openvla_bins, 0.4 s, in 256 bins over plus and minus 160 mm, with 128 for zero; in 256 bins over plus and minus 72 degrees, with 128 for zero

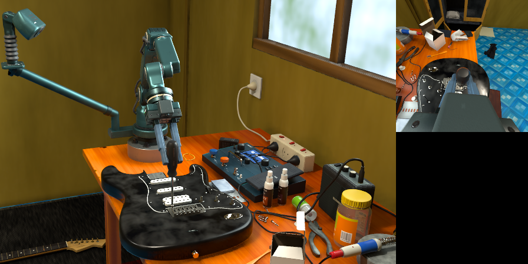R -60 62 1179, 21 91 -36, -94 9 -32, 23. Camera 1359, 3 -94 -34

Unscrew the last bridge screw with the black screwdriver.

128 128 127 129 92 115 0
